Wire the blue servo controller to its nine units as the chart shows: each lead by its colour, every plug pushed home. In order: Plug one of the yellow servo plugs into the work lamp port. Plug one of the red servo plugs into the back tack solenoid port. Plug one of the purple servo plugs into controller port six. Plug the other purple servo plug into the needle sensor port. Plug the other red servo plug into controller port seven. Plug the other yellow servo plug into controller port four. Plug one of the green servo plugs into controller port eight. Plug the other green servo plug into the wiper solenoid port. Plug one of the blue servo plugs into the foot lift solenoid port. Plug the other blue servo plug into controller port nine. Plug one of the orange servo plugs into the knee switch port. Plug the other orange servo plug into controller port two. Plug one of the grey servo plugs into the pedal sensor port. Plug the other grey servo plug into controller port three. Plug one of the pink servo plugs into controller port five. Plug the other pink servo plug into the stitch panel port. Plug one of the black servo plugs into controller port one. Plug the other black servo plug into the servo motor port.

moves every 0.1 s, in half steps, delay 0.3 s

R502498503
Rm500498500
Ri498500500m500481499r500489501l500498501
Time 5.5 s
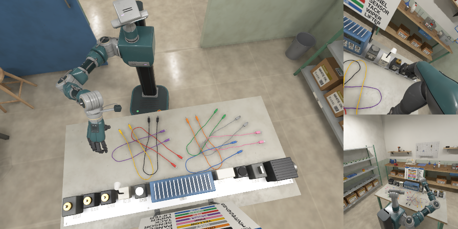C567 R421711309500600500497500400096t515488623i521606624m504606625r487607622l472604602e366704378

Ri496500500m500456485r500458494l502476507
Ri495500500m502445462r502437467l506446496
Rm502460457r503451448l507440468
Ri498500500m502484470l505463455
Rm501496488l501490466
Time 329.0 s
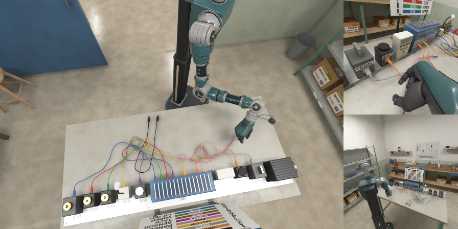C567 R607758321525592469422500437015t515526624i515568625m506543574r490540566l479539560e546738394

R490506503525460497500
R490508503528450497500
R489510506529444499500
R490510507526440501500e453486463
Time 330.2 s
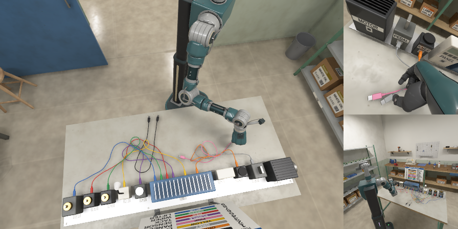C567 R602765326519593532510530405015t515526624i515568625m506543574r490540566l479539560e525733382

R488510514487448475500
R490512513490454473500
R490514510490460473500
R492520509493468478500
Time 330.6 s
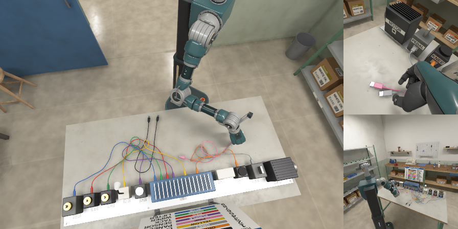C567 R599768329517594530550518416015t515526624i515568625m506543574r490540566l479539560e512730382

R492526506497476482500
R495530504499488488500
R498528504
R499518506
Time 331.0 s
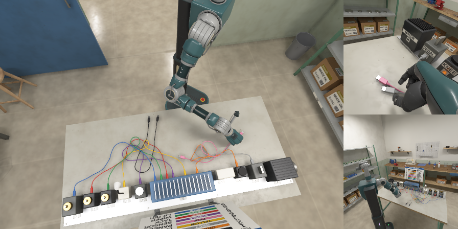C567 R598771331524592531573503432015t515526624i515568625m506543574r490540566l479539560e503728383

hold
hold
hold
R511498514494494505500t500502500i500497500
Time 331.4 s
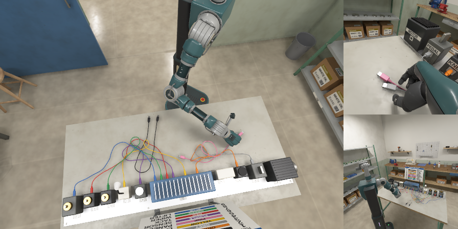C567 R598776331527591531576500435015t515526624i515568625m506543574r490540566l479539560e503728384

R523498531487490510500t501507499i501493499m500500498r500500499l500500499
R531496542482486513500t500501500i500498500m500501500r500500501l500499500
R531498545482486513500t501506499i501493498m500500499r500500499l500500499
R528506541484486512500t499499500i499501500m500500501r500500501l500500501
R523514535486488511500t500503499i500497499r500500499l501500500
